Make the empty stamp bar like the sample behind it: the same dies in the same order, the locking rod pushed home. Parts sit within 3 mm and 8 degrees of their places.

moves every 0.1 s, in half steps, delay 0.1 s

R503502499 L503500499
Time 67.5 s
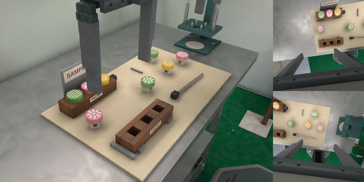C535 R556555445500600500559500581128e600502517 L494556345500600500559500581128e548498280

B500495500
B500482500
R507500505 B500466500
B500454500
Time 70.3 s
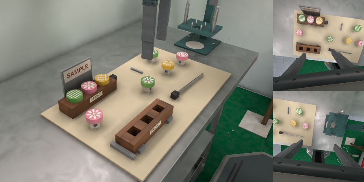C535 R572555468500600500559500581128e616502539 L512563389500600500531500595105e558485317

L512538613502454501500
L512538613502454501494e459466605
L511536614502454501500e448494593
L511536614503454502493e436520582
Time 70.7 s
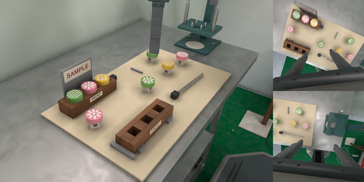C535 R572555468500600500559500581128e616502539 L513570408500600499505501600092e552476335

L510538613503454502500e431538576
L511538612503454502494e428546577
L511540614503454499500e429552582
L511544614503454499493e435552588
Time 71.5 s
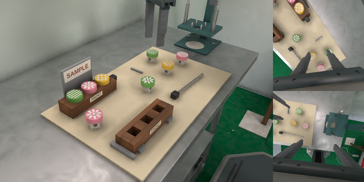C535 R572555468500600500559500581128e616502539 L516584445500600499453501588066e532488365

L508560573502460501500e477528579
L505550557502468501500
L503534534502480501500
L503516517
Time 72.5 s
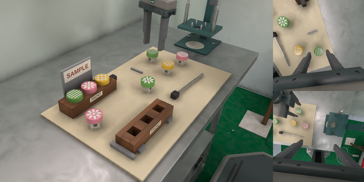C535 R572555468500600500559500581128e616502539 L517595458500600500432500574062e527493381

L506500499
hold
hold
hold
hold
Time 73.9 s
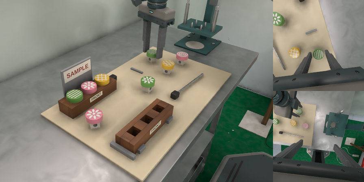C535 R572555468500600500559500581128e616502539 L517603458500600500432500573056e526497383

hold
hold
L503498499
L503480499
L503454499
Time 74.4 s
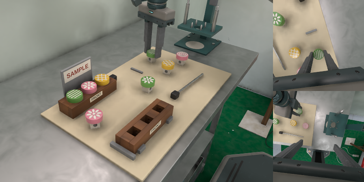C535 R572555468500600500559500581128e616502539 L517603458500600500432500573042e525498383

L501422491500498500500
L499406477500494500500
L495420443500494500500
L490448408500494500500
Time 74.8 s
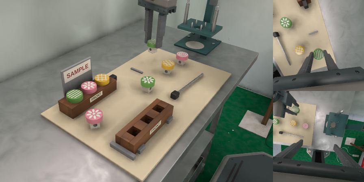C535 R572555468500600500559500581128e616502539 L517593457500600500431500572042e528493379

L485476383500494500500e511504384
L483490372500494500500e512518377
L483498369498494499500e514526376
L483500369497494501500e520532378
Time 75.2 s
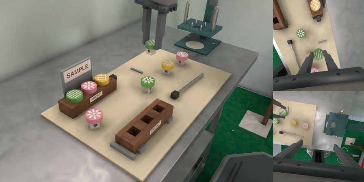C535 R572555468500600500559500581128e616502539 L514586440500600501428499570042e530492360

L486502369497494501500
L486502369497494501500
L486500369497494501500
L483500369497494501500
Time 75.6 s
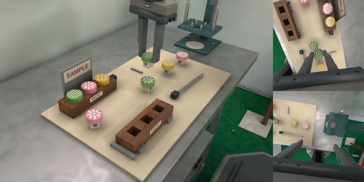C535 R572555468500600500559500581128e616502539 L510586415500600501426500567042e535498338

L483500369497494501500e539570386
L483502369498494499500
L484502368497494501500
L484502368497492501500
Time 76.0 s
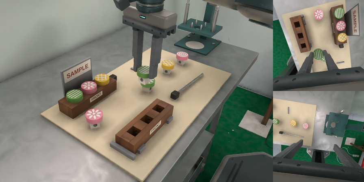C535 R572555468500600500559500581128e616502539 L507586393500600501423500564042e542510318

L484500368
L483500369497494501500
L483504372497494501500
L485512381497494501500
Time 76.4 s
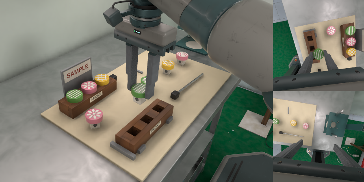C535 R572555468500600500559500581128e616502539 L504586371500600501421499561042e550530301

L489524410496494499500
L495532441e512568493
L499524470496496499500
hold
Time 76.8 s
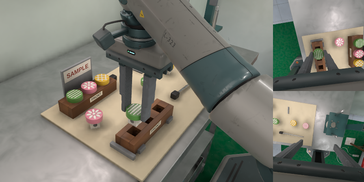C535 R572555468500600500559500581128e616502539 L502590356500600500419500559042e554553297

hold
hold
hold
L503500499
L503504499
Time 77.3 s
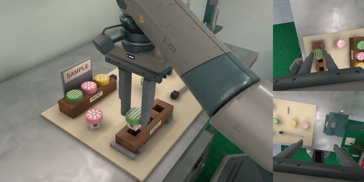C535 R572555468500600500559500581128e616502539 L501591355500600500419500558042e554555297

L503512502
L503518502
L503520502
L503522502
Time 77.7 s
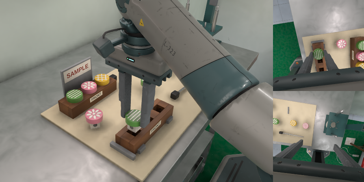C535 R572555468500600500559500581128e616502539 L501593356500600500419500558042e554556297

L503528502
L503532499
L503536499
L503530499
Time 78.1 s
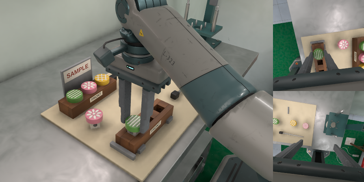C535 R572555468500600500559500581128e616502539 L501598356500600500419500558042e555558296

L504520501
hold
hold
hold
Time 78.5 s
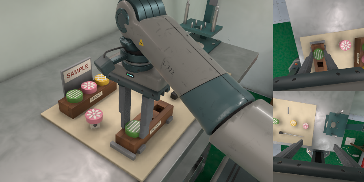C535 R572555468500600500559500581128e616502539 L501601356500600500419500558042e556561296

hold
L502500501500500500516
hold
hold
L503500499
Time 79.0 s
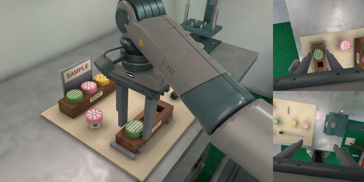C535 R572555468500600500559500581128e616502539 L501601356500600500419500558058e556560296

L503496499
L503480499500490500500
L502462501500480500500
L498452503500468500500
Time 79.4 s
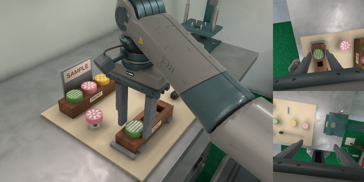C535 R572555468500600500559500581128e616502539 L501600356500600500418500557058e556560296

L491454506500460500500
L478464511500456500500
L463476518502454501500
L451488525501454503500
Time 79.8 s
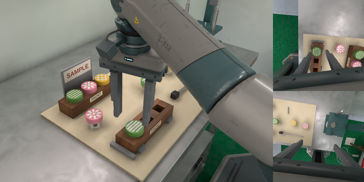C535 R572555468500600500559500581128e616502539 L499593357501600500408501539058e554552297

L444496529501452503503
L442500531500452500500
L442504531502452501500
L442510531502454501500
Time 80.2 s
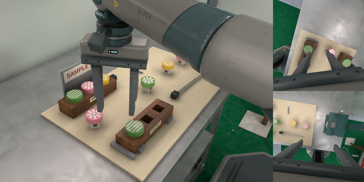C535 R572555468500600500559500581128e616502539 L489591362501600500400501509061e550532301

L444514529501454503500
L446516529501456503500
L453518526501460503500
L469514517501472503500
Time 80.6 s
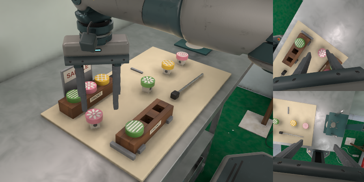C535 R572555468500600500559500581128e616502539 L479594366501600499402501482061e544519310

L484508509
L498502503
hold
hold
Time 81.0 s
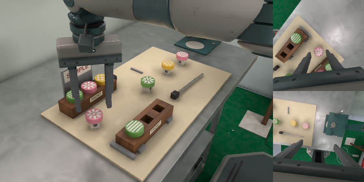C535 R572555468500600500559500581128e616502539 L476595368500600500404500473061e541516315

hold
L502518501
L502534501500500500495
L502546501
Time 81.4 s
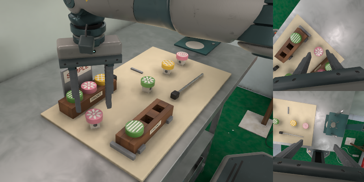C535 R572555468500600500559500581128e616502539 L476596368500600500404500473061e541516315

L502544501
L504532501
hold
hold
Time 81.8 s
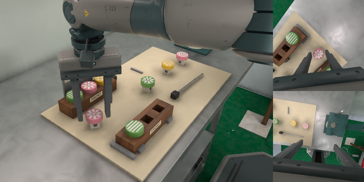C535 R572555468500600500559500581128e616502539 L476603368500600500404500473056e540518315

L503500499502500501476
hold
hold
hold
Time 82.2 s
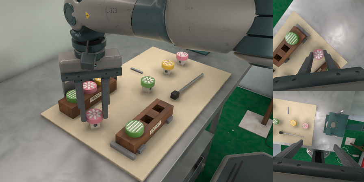C535 R572555468500600500559500581128e616502539 L476603368500600500404500473042e540519315

L502496501
L502480501500504500500
L503458499500510500500
L504436501500522500500
L507426500500532500500
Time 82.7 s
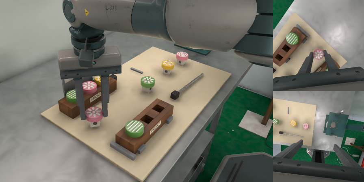C535 R572555468500600500559500581128e616502539 L476602368500600500403500474042e541518315

L517430500498540499500
L530442499498542499500e513496485
L550460498498542499500e518516471
L567476498500542500500e523534460
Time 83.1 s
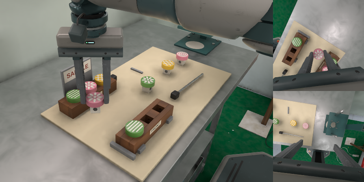C535 R572555468500600500559500581128e616502539 L478589368500600500400500495042e543516313

L580488497500544500500
L587496494500544500500
L591500494498544499500
L591502494498544499500
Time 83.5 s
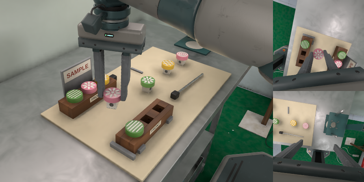C535 R572555468500600500559500581128e616502539 L490586368499600500402499521042e548524305

L588508495498542499500
L583514496499542497500
L564524498499540497500
L544530499499536497500
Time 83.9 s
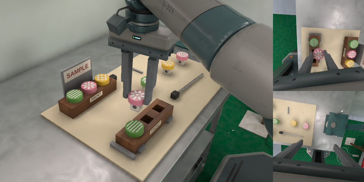C535 R572555468500600500559500581128e616502539 L504587367499600500410499545042e552540298

L524526500498524499500
hold
hold
hold
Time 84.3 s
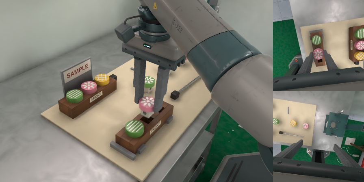C535 R572555468500600500559500581128e616502539 L509591367500600500419500559042e553547297

hold
L503508499
L503516499
L504520501
L502522501
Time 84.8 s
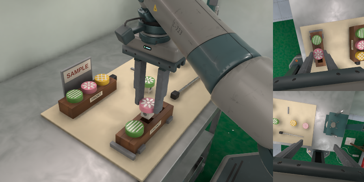C535 R572555468500600500559500581128e616502539 L509592367500600500419500559042e553548297

L502524501
L503530499
L504534501
L503534499
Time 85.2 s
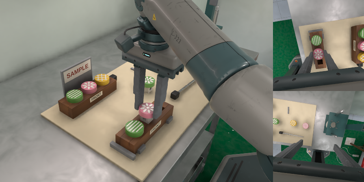C535 R572555468500600500559500581128e616502539 L509596367500600500419500559042e553551297

L503524499
L504514501
hold
hold
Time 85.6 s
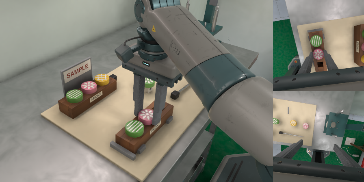C535 R572555468500600500559500581128e616502539 L509601367500600500419500559042e554554297

hold
L503502499501500498516
hold
hold
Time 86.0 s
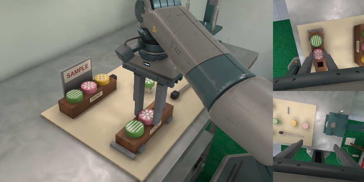C535 R572555468500600500559500581128e616502539 L509601367500600500419500559054e554554297

hold
L502496501
L502476501500498500500
L504454505499496502500
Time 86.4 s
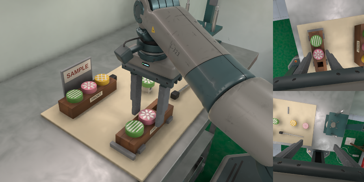C535 R572555468500600500559500581128e616502539 L509601367500600500419500559058e554554297

L513444533499494502500
L523448569500492500500e477346526
L532466602500490500500e467312552
L539482624500488500500e459316578
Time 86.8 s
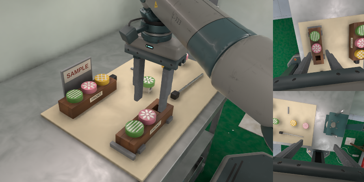C535 R572555468500600500559500581128e616502539 L511592373500600500417500556058e552540299

L541496635503488499500
L542500640503490499500
L542502640503490499500
L544502641503490499503
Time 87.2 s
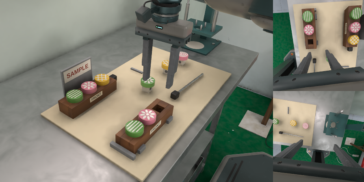C535 R572555468500600500559500581128e616502539 L516591392500600499414500550058e544511314

L544502641504488501500e455422636
L545504640504490501500
L543510636506490499500
L542516630504490498500
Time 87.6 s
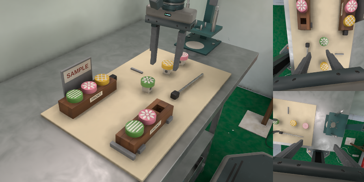C535 R572555468500600500559500581128e616502539 L523591415499600499411500545061e537494338

L535520611503490499500
L528522587e480490596
L517516553503496499500e487500554
L509510526
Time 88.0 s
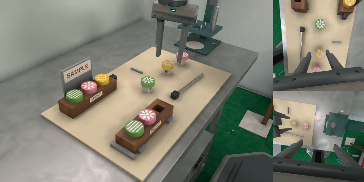C535 R572555468500600500559500581128e616502539 L529594434500600499408500540061e533488360

hold
hold
hold
hold
L502518501
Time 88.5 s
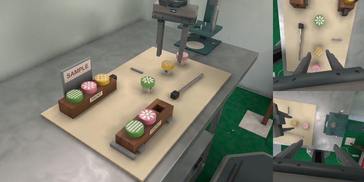C535 R572555468500600500559500581128e616502539 L529595438500600500408500539061e532488362

L502536501500500500495
L502548501
L503546502
L502532501
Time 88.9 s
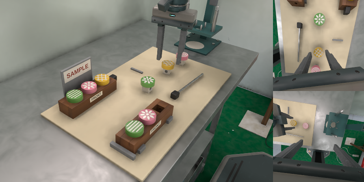C535 R572555468500600500559500581128e616502539 L529599438501600500408501539056e530490364

hold
hold
L503502499502500501476
hold
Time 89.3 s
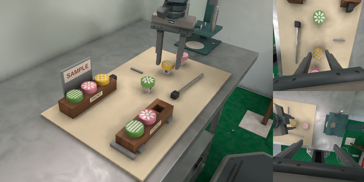C535 R572555468500600500559500581128e616502539 L529603438501600500408501539056e529492366

hold
hold
L503496499
L504478501
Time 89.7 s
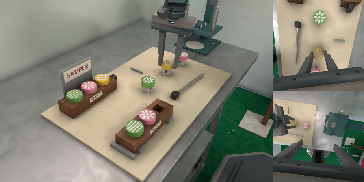C535 R572555468500600500559500581128e616502539 L529603438500600501408500539042e529492365

L503452499499502502500
L501422491499506502500e521476466
L498404474500510500500
L491420438500510500500
